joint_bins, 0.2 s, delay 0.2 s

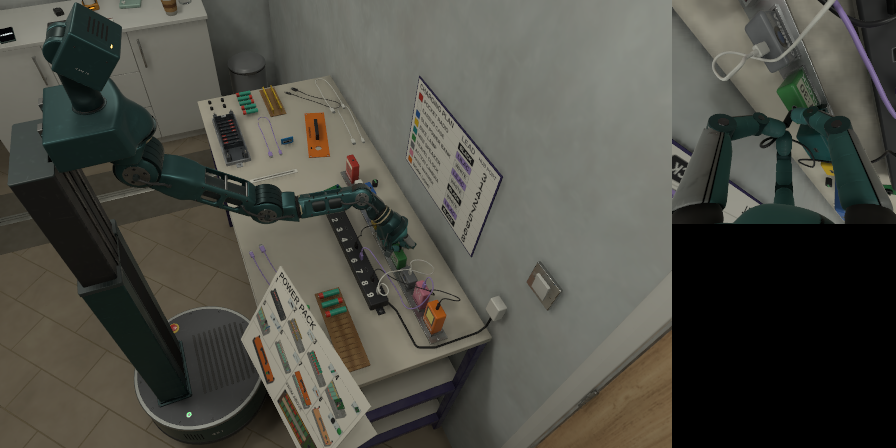R joints 13 49 47 -33 -51 -115, 730 -186 103, 39 -1 -92, -45 87 -20, 7, tips 0 -8 135, 16 9 154, -8 5 136. Torso joints 705. Base. Camera 204 -963 1298, 23 59 -77, 94 -35 1

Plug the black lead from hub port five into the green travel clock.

127 129 126 125 127 131 0 128 128 128 125 127 128 128 128 128 128 128 128 128
